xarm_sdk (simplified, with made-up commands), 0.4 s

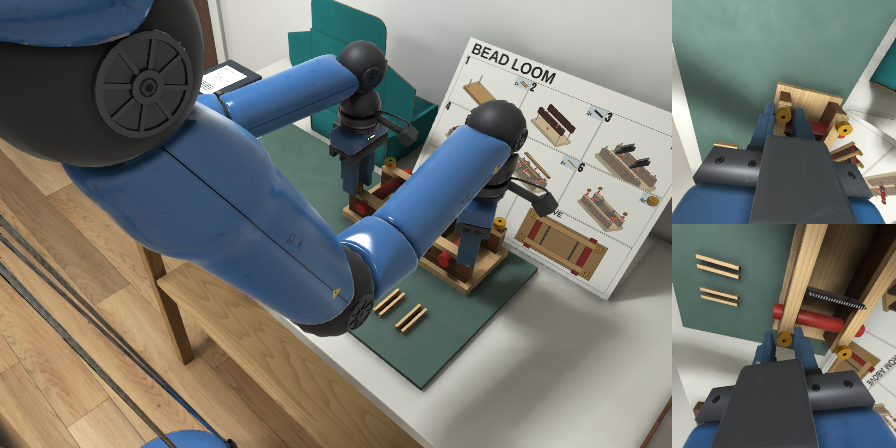R 558 -204 94, -1 0 -100, 91 42 0, 28. L 558 33 94, -1 0 -100, 100 4 -1, 28. Base. Camera -16 -481 734, 51 51 -69, 70 -72 -1
right.set_servo_cartesian([557.6, -203.8, 93.7, -179.7, -0.1, 114.8])
right.set_gripper_position(257)
left.set_servo_cartesian([558.3, 32.6, 94.1, -179.4, -0.3, 92.2])
left.set_gripper_position(251)
base.move(0.0, 0.0, 0.0)

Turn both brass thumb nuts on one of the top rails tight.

right.set_servo_cartesian([557.0, -203.6, 94.2, -179.9, -0.4, 164.0])
right.set_gripper_position(4)
left.set_servo_cartesian([557.9, 32.5, 93.6, -179.7, -0.2, 141.2])
left.set_gripper_position(0)
base.move(0.0, 0.2, 0.0)
